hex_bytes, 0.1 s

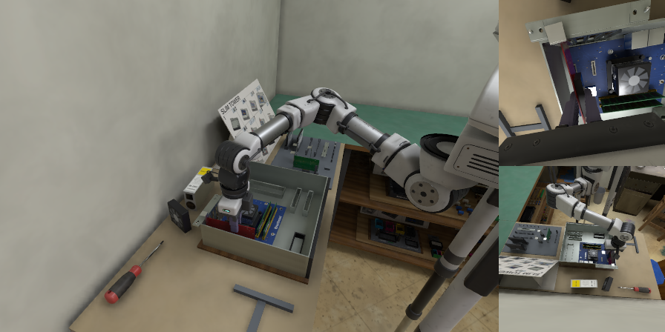R -37 547 515, 0 100 0, 30 -1 95, 12. Base. Camera 623, 0 56 83, 100 0 0

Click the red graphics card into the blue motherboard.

8028178008087EB80CFED800800800
